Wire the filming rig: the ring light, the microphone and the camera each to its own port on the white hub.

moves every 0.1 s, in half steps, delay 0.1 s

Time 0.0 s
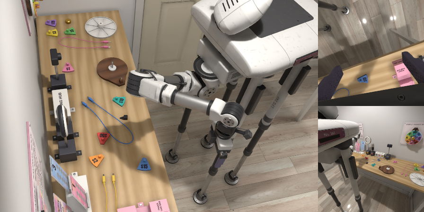C553 R583788418498600496511496401110e509753466

hold
R500496500
R500482500e500482500
R500466500e500466500
R500454500e500454500
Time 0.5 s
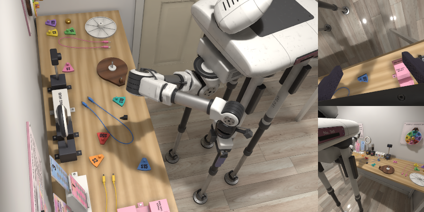C553 R583785418498600496511496401110e510751466

R500446500e502452501
R500450500e502454501
R500458500e500458500
R500460500e500458500
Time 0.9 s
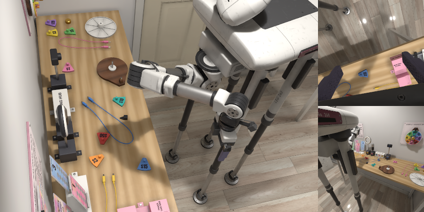C553 R583775419498600496511496401110e510741466

R500460500e500458500
R500462500e500460500
R500472500e497466497
R500486500e497480497
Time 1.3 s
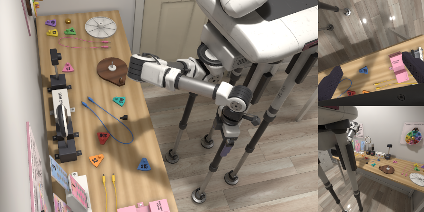C553 R583766418498600496511496401110e510732466

hold
hold
hold
hold
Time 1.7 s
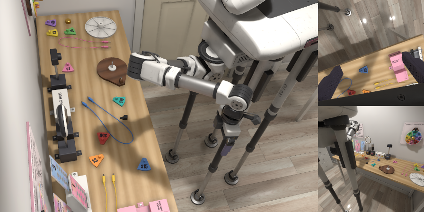C553 R583766418498600496511496401110e509730466

B500500499
B500500491
B500500475
B500500457
B500500445
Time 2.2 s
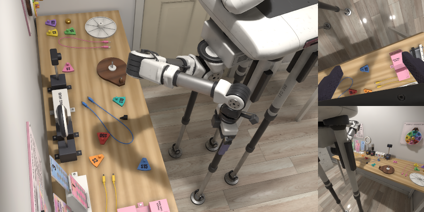C553 R580766420498600496508497400110e507730470

B500500442
B500500447
B500500459
B500500476
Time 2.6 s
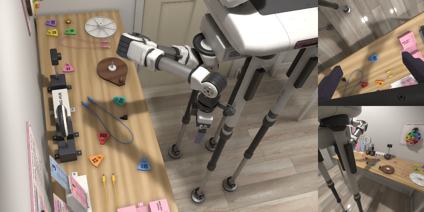C553 R562766430497600497492496400110e498730491

hold
hold
hold
hold
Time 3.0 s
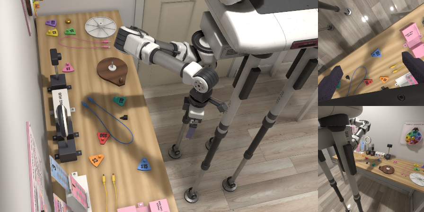C553 R557766433497600497488496401110e496730497

hold
R480518525504482495495
R458536548508462494488
R441548565512452492500e466550576
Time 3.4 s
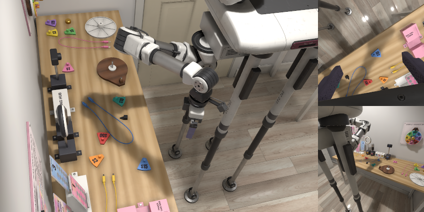C553 R556767435498600498493498400110e495732499

R439552571513450490491e481524596
R439552574515448491500e489516598
R437552573515446494493e499504595
R436552571515446497500e507492592
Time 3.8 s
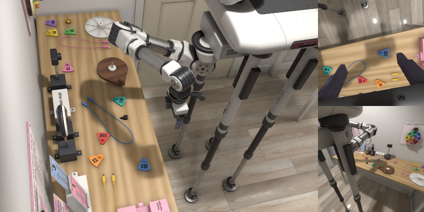C553 R543778449503600507529506404092e489740517

R436550571515448497494e511496584
R434550573517448498500e512502577
R433552572516448500493e515502572
R431552570514448501500e524488572
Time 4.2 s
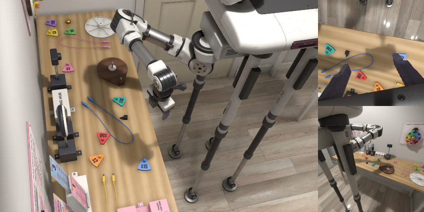C553 R528789465500598520563515424079e491740535

R431550570515448504493e524492569
R431550570515448507500e529486565
R433552569513448506494e529498565
R430550569512448507500
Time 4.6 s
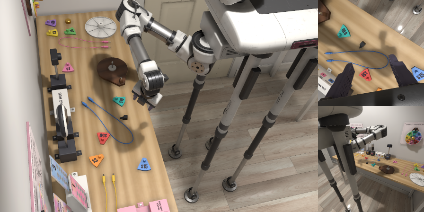C553 R513800479488595528586524455065e496739550

R430550566511448509493
R430550566511448512500
R431550565510448513493
R431550565507450514500
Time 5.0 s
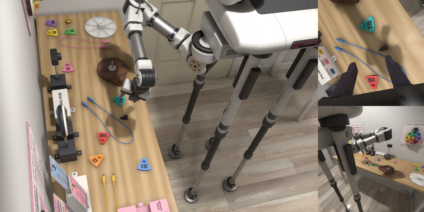C553 R497811494470591528594533493052e502743566

R429550563507450514494
R428550562504450514500
R430550559503450515493
R432550558500452516500
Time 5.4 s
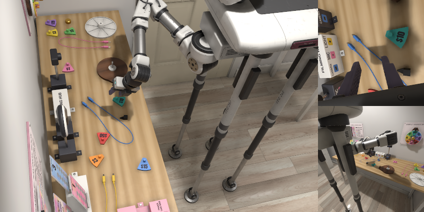C553 R482822508453586519587541529039e516747584

R434548555499454514496
R443542547500458513500
R451536537498464512500
R458534522497472510500
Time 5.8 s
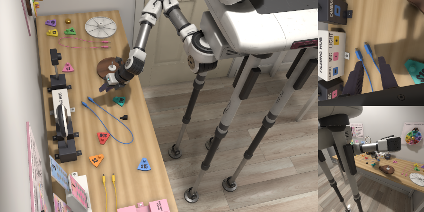C553 R468832519441581502568549555028e533751597

R468530510496478507500
R482518503499486504500
hold
hold
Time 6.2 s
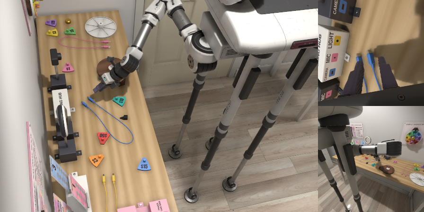C553 R462838522437577490555553565028e538755601

hold
R488516493498500499490
R477532487498498499500
R473538485500496500500
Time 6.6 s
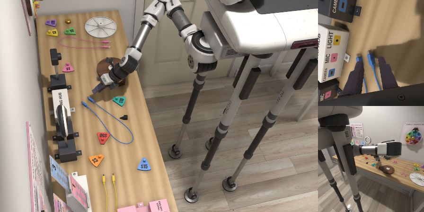C553 R460841521437577489554553565028e537756600

R476532488500496500500
R488526493e484516494
R497520497e491514495
R500516500e499512502
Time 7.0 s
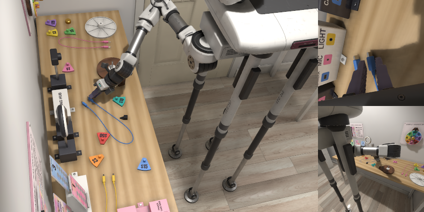C553 R456847519438577488553553566018e532762598

R500512500e497512497
R495508496
R492506491
R489508488504500498500
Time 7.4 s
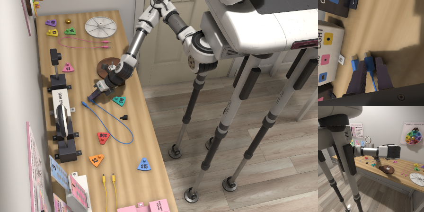C553 R456848519437577488553553566018e531764598

R490508490508500494500
R494510492514500486500
R495510496522500479500
R494508495528500476500
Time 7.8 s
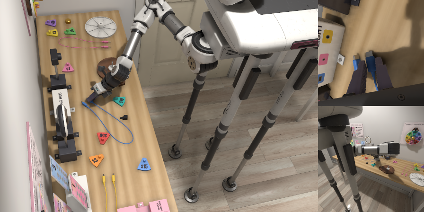C553 R454849516442581494556545570018e525761594

R494508495530500476500
R494506495530500476500
R495504496529500477500
R497502497526500478500
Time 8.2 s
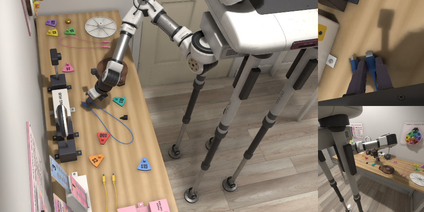C553 R453850515457589513561518577018e511752581

R500500497524500481500
R500498497516500487500
hold
hold
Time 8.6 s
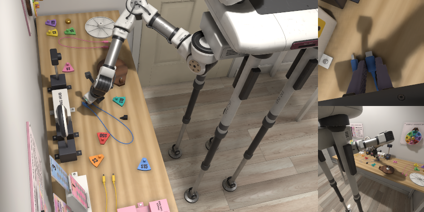C553 R453851515468591526562500578018e503749570

R500500500499500502482
R500500500
hold
hold
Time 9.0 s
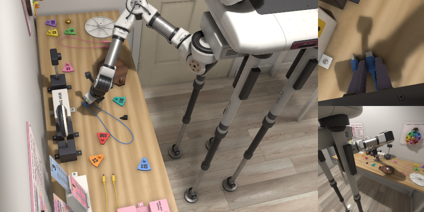C553 R453851515467591526562500578016e503749570

hold
hold
R497466485500486500500
R494436466501470498500
R493434452501454498500e514480511
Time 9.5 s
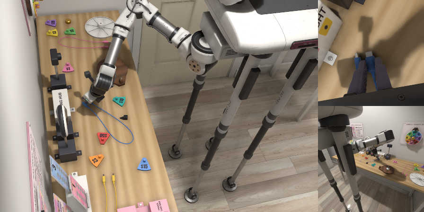C553 R452846513465591523557500582016e504747570

R492456444500444500500e510502513
R490476443500440500500e505500507
R490490443500440500500
R492500444500440500500
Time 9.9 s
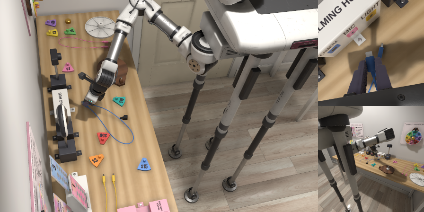C553 R451837501459591509519499598016e506744572

R492508447499442502500
R490516458499448502500
R490522471500460500500
R493518484500476500500
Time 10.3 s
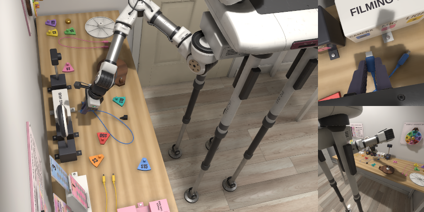C553 R449840491458591492480499598016e505745571

R495510493
hold
hold
hold
R486500504
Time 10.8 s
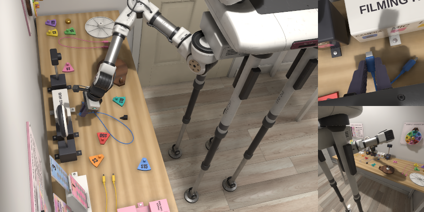C553 R449842490459591489473499596016e504746570

R474500507
R471500504
R476500498
R483500496
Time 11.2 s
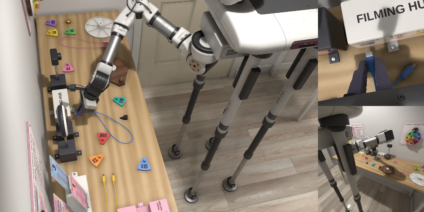C553 R444842490459591489473499596016e503747570

R485500496
R487500497
R488500495
R485500496
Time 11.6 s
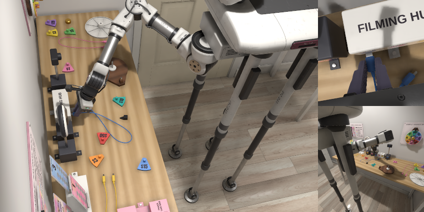C553 R441842490459591490473499596016e502748568

R481500495
R477500494499500502500
R477500494
R478500495
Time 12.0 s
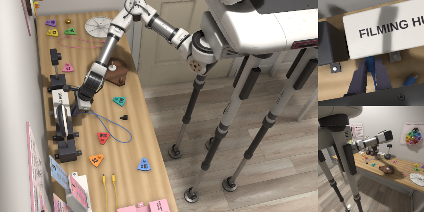C553 R439842489460591490473499596016e501748567

hold
hold
R488500498
R497500500
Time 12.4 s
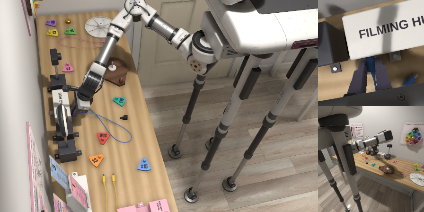C553 R439842489461592490474499596016e501748566

R502502501
R503500503
hold
hold
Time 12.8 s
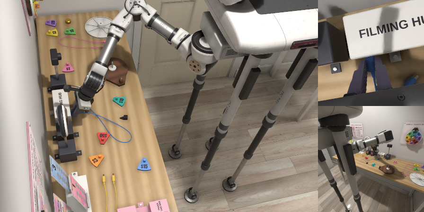C553 R439842489459591489473499596016e501748567

hold
R503500503501500498518
hold
hold
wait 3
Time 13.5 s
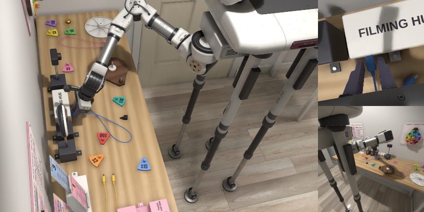C553 R440842489459591489473499596032e502748568

hold
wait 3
R514470501496508499500
R528444507490516500500
R533452520481530498500
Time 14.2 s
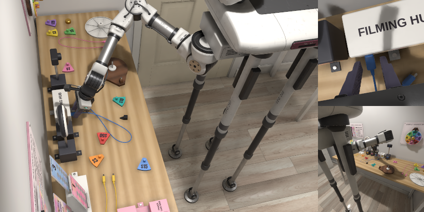C553 R441840489460591489475500597034e503746568

R531478531474542497497
R531498538472548500500
R531506544472550503500
R530510548471550504500
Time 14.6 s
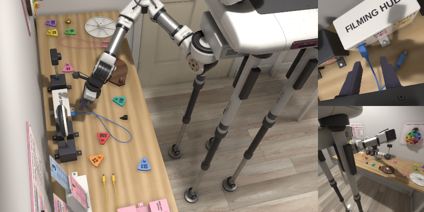C553 R447833496457589486503517598034e511745578

R529512550471548507497e559554564
R527514549473548511500e563568565
R523514545474548512500
R510518535476544514500
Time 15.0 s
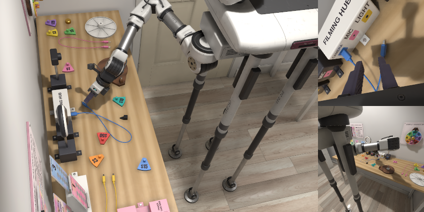C553 R454836506448584484535538585028e523755592

R498522524481538513500
R494516513489524507500
hold
hold
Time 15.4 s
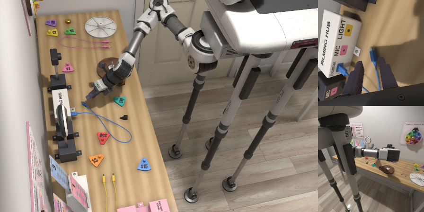C553 R454839512438577488552553567028e530770598

hold
R491516498502500501491
R481530498
R478534498
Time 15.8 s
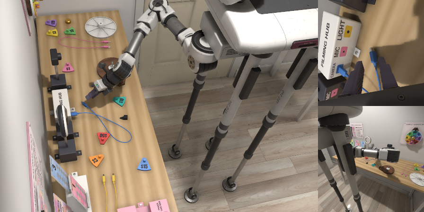C553 R454840512437577489552553567028e529771597

R483530499
R490524500500502500500
R496520499
R498516499
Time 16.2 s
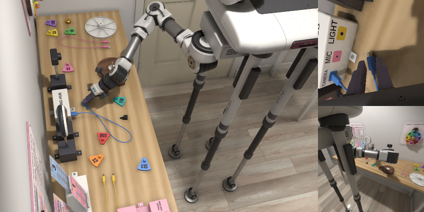C553 R450847511437577489553553567019e527775595

R500512500
R497508495
R493508489
R490508487503500497500
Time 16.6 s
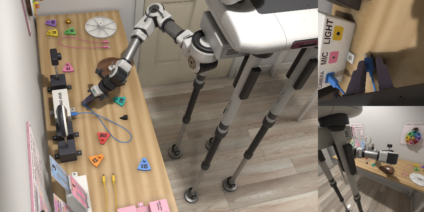C553 R450849511436576489552553567019e527777595

R492510488506500492500
R494510492514500486500
R495510493522500479500
R495510493528500476500
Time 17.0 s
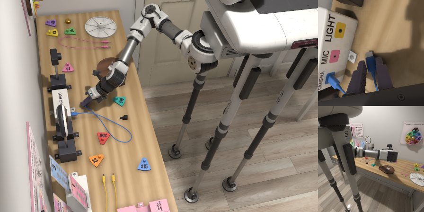C553 R448849509440580493555547569019e521775591

R494510495528498476500
R494508495528498476500
R494506495528500476500
R497504495528500476500
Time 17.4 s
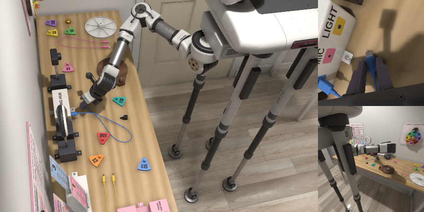C553 R447850508454588511560522577019e508767580

R498500496524500481500
R498498499515500489500
hold
hold
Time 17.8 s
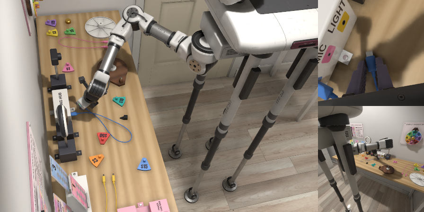C553 R447851507467591526562501578019e500763569

R502500501500500500481
hold
R500500500
hold
